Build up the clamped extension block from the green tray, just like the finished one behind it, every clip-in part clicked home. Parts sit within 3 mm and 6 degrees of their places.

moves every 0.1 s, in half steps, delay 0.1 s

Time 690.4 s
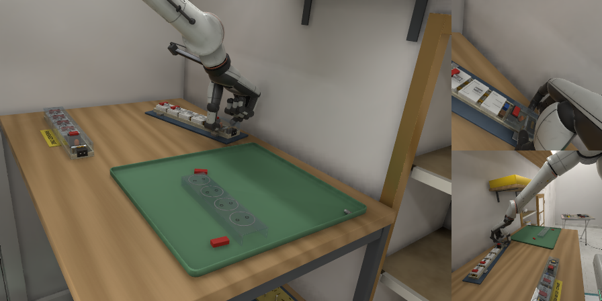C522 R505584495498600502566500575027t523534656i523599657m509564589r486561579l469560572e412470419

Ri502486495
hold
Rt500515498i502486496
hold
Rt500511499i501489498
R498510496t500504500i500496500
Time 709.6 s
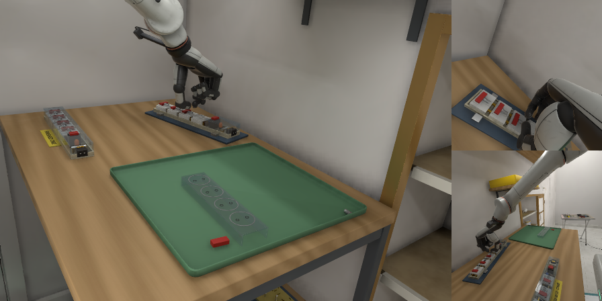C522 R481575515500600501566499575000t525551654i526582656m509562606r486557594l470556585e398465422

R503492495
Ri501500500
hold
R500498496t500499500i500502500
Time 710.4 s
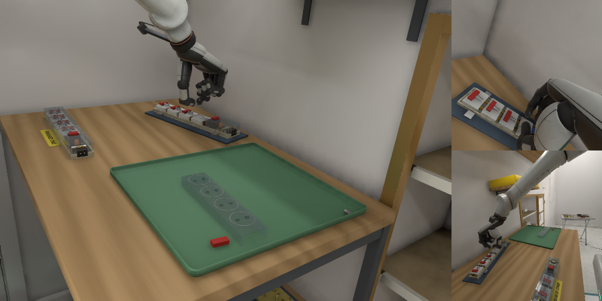C522 R485574511500600501567500574002t524550654i527584656m508562606r486557594l470556585e398464421

R559498414502508504500i499500500m501500500
R567500400502508504500
R574500393503508502500
R573500394503510502500i499500500
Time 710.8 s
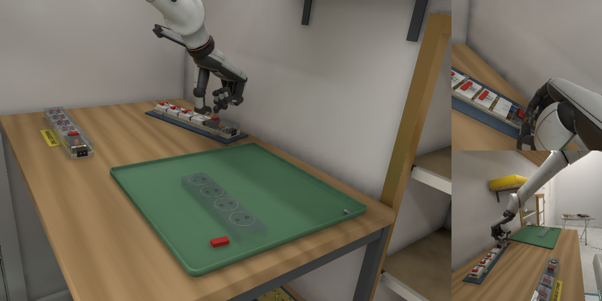C522 R500574489498600503571499570002t524550654i526584656m509562606r486557594l470556585e403464413

R574500393502510504500
R574500393502510504500
R574500393502510501500
R571500393502510501500
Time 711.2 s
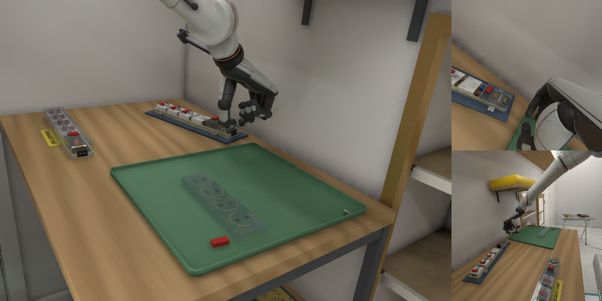C522 R516574466495600506576500565002t524550654i525584656m509562606r486557594l470556585e410466407

R572500396503510502500
R573500394502510504500
R573500394502510501500
R571500393502510501500
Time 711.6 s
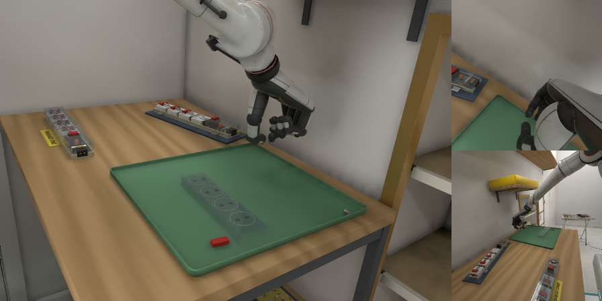C522 R532575444493599509581500559002t524550654i525584657m509562606r486557594l470556585e419471400

R571500393502510501500
R572500396503510502500
R572500396503508502500
R572502396503508499500
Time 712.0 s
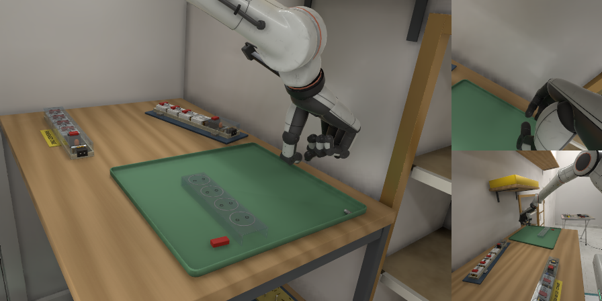C522 R548575421491599512584501554002t524550654i525584657m509562606r486557594l470556585e431481392

R567504400503510499500
R562506409503510499500
R549512427503508499500
R535518448
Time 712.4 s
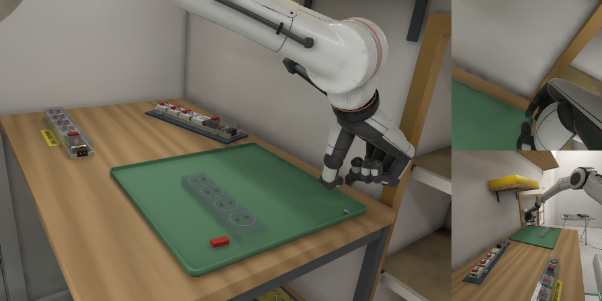C522 R562577401491598515587500548002t524550654i525584657m509562606r486557594l470556585e441494383

R518518473
R506514490498502499500
R500506500
Ri501500500m499500500
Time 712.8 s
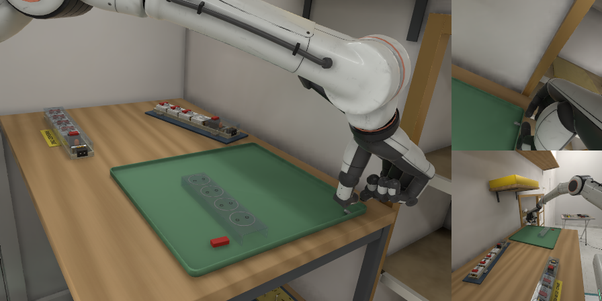C522 R565580397491598515588501547002t524550654i525584657m509562606r486557594l470556585e443498382

hold
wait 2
Ri499500500m501500500
R496498502
hold
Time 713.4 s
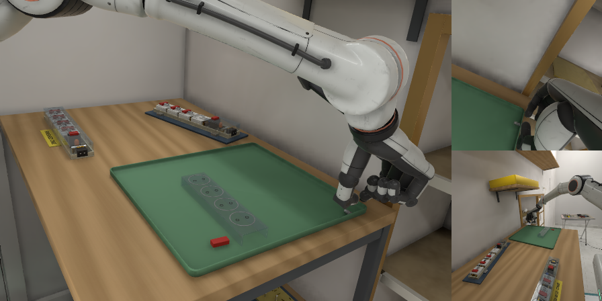C522 R565580398492599515588500547002t524550654i526584657m508562606r486557594l470556585e443498382

R496496502
hold
hold
R494506510501496498500
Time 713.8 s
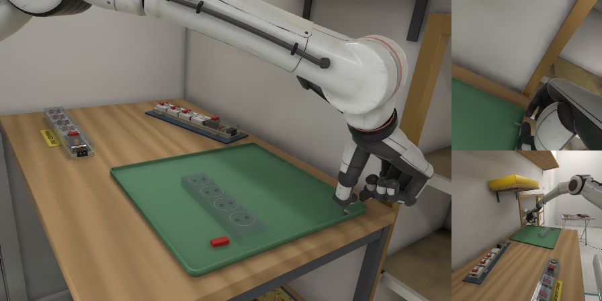C522 R564580398492599515588500547002t524550654i526584657m509562605r486557594l470556585e443497382

R492514518501494498500
R492522518500494500500
R496522511500494500500
R497520505
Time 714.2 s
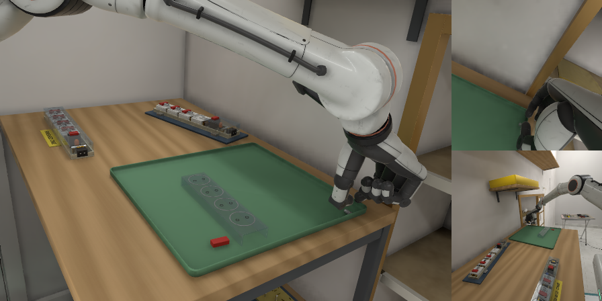C522 R563584401491599515586500551002t524550654i526584657m509562605r486557594l470556585e444499383

R497514501
R497510501
R497508501
R497502501
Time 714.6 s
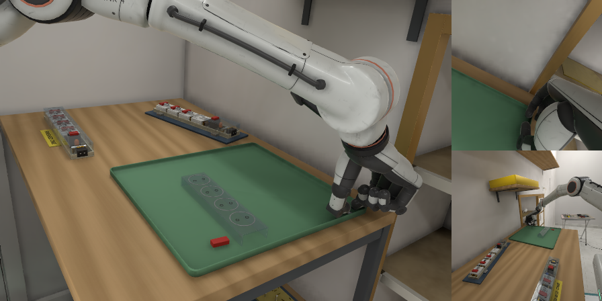C522 R563587401491599515586500552002t524550654i526584657m509562605r486557594l470556585e444499383

hold
hold
Rt500505500i500495500
hold
hold
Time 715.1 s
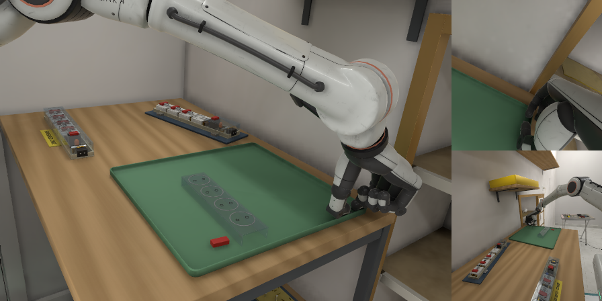C522 R564587401492599515586499552000t524552654i526582657m509561605r486557594l470556585e444499383

Rt500503500i501495500
Ri501495500
Rt500503500i501495500
Rt500500499i500499499m500500499l500500499
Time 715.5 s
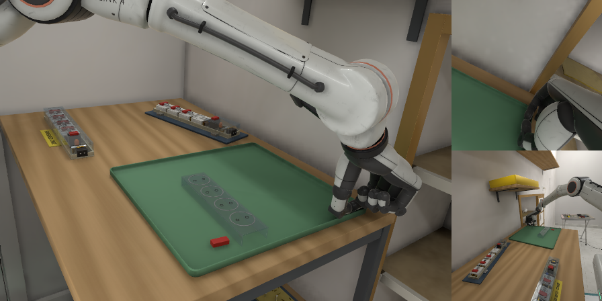C522 R564588401492599515586500552000t524555655i526578657m509561605r486557594l470556585e444499383

Rt500503497i500497497m500500496r500500496l501500496
Rm500499495
Rt501505498i501496498m500500495r500500496l501501496
R498496499m500500495r500500496l501501496
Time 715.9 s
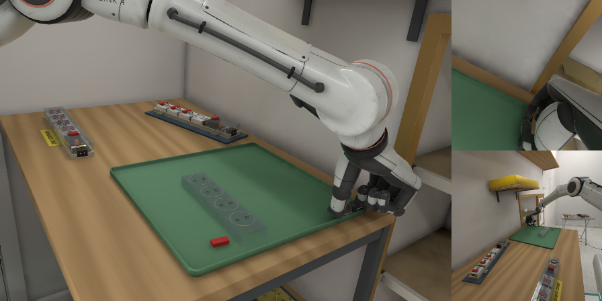C522 R563588401491599515586500552000t524554654i526577656m509561601r486557590l470556581e444500383

R497492501m500500495r500500496
R497486501m500500496r500501496l500501497
R497480501i500496498m500500496r500501496l500501497
R498474499
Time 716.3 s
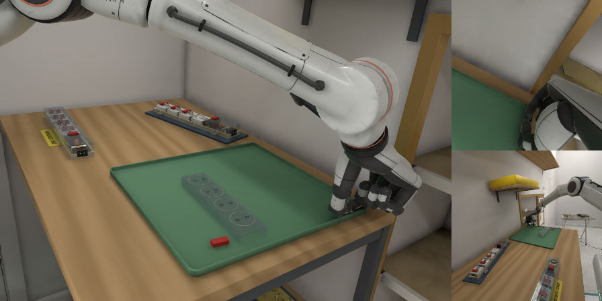C522 R563586401491599515586500552000t524554655i527578657m509561595r486558585l470557577e444499383

R498468499m500501497r499501497l500501498
R497466501
R499466502m500502499r499502499
R499474502
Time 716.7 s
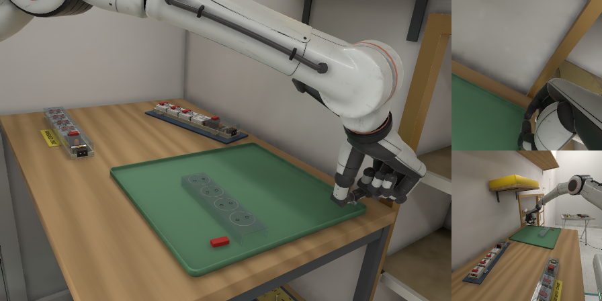C522 R563580401491599515586500552000t524554655i526578657m509562592r486559582l469558574e443497383

hold
hold
R497498501
hold
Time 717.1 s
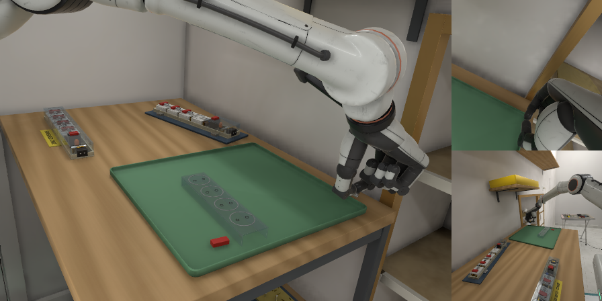C522 R563578401491599515586500552000t524554655i526578657m509563591r485560582l469559574e443497383

R494496506
R487496514
R475496532500498500500
R462494554500496500500
R446494577500494500500
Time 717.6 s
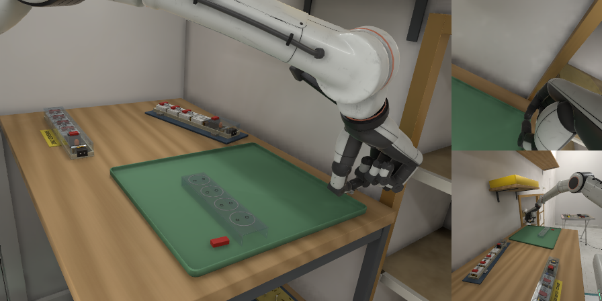C522 R560578406491598515585500552000t524554655i526578657m509564591r485560582l469559574e439491386

R434492593500494500500
R426492603500494500500
R425492605500492500500
R428494604500492500500
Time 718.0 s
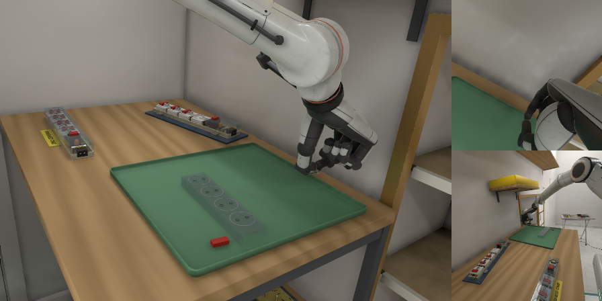C522 R548577424491598515583499556000t524554655i526578657m509564591r485560582l469559574e432481392

R427494606502492501500
R425492605501492503500
R426492603501492503500
R427494606500492500500
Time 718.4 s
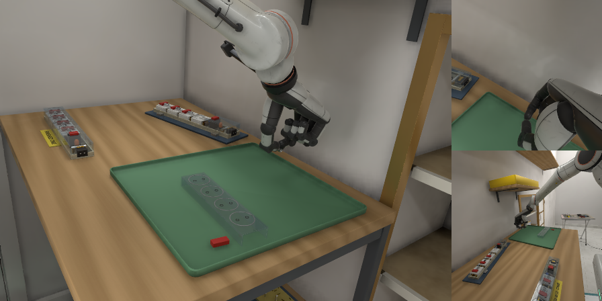C522 R530576449490598514580499561000t524554655i526578657m509564591r485560582l469559574e420471402

R428494604500492500500
R426492603502492501500
R427492601502494501500
R425494605502494501500
